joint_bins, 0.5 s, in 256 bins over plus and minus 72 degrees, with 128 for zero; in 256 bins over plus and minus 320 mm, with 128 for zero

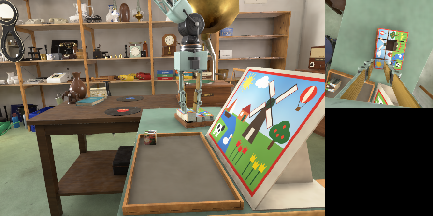R joints -17 54 81 1 45 -85, 903 270 87, 0 1 -100, 98 19 0, 39. Torso joints 152. Camera 760 -625 307, 2 97 -24, 100 -3 -3

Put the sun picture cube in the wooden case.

128 129 128 128 127 128 0 128
